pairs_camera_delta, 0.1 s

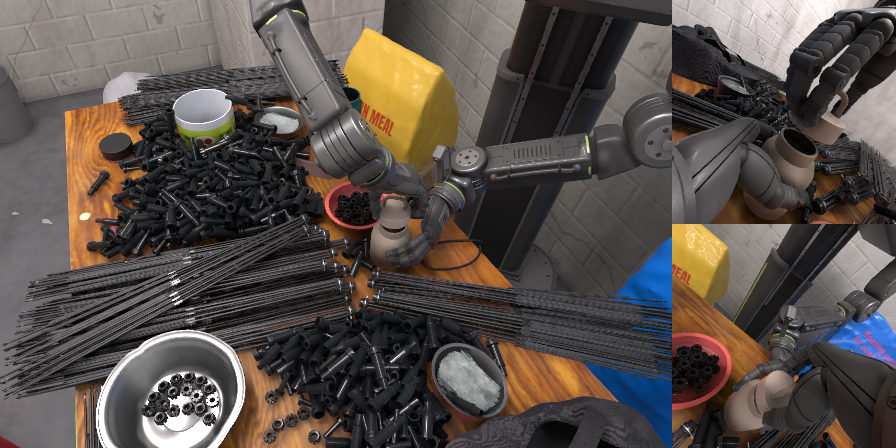R 94 -28 775, 0 65 76, 90 -32 28, 46, tips 11 9 104, 18 67 105, 5 69 105, -11 63 102, -23 62 92. L 91 24 834, -93 31 18, -13 -76 64, 59, tips 13 -5 104, 18 -75 105, 4 -77 105, -10 -78 102, -22 -75 91. Camera 703, 1 -64 -76

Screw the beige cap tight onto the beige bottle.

R: position x=+3 y=+6 z=+11 grip=-15 thumb thumb_x=+4 thumb_y=+46 thumb_z=-18 index index_x=-1 index_y=-28 index_z=-8 middle middle_x=+0 middle_y=-17 middle_z=-5 ring ring_x=+1 ring_y=-8 ring_z=-2 little little_x=+0 little_y=+1 little_z=+0 | L: position x=+0 y=+0 z=+0 rotation rx=+0.1 ry=-0.2 rz=+0.1 grip=-15 thumb thumb_x=+2 thumb_y=-48 thumb_z=-15 index index_x=+0 index_y=+26 index_z=-3 middle middle_x=+0 middle_y=+15 middle_z=-2 ring ring_x=+1 ring_y=+9 ring_z=+0 little little_x=+1 little_y=+1 little_z=+0
